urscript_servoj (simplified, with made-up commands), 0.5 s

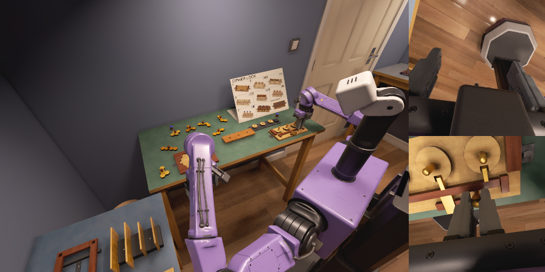R joints 149 97 52 120 39 143 -9, 372 -423 50, 0 0 -100, -35 -94 0, 13. L joints 166 78 52 115 10 -160 110, 350 360 192, 0 0 -100, 0 -100 0, 94. Torso joints 603. Base. Camera 32 585 748, 62 -48 -63, -65 -75 -7
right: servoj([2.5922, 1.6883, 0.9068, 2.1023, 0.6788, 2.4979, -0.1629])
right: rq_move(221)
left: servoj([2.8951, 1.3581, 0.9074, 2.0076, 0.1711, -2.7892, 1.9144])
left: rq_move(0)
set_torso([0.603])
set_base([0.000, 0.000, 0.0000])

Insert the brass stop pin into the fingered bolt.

right: servoj([2.5868, 1.7054, 0.8836, 2.1133, 0.6831, 2.4591, -0.1378])
right: rq_move(254)
set_base([0.000, 0.000, -0.0003])
